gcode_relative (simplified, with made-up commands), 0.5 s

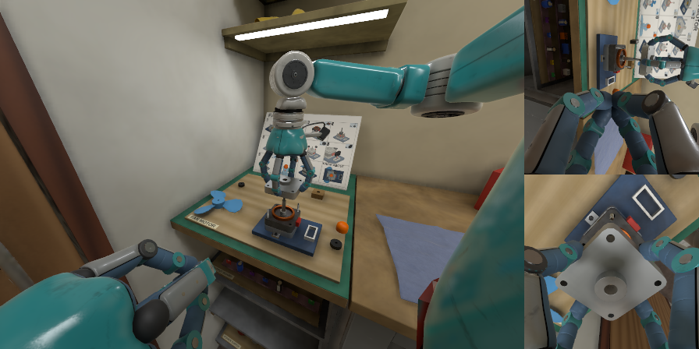R 365 -350 1047, 0 -2 -100, -32 95 -2, 66, tips 0 -40 123, 39 0 123, 0 39 123, -40 0 123. L 265 -92 1077, 46 -76 -46, 74 4 67, 3, tips 0 8 122, 7 0 122, 0 -8 123, -7 0 122. Base. Head -44 24. Camera 142 -64 1229, 66 -63 -41, -69 -72 0

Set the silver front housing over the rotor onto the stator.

T1 G91 G1 X-1.1 Y1.0 Z-37.8 A-0.3 B0.3 C0.0 S51.7
T2 G91 G1 X0.0 Y0.0 Z0.0 A0.0 B0.0 C0.0 S0.0
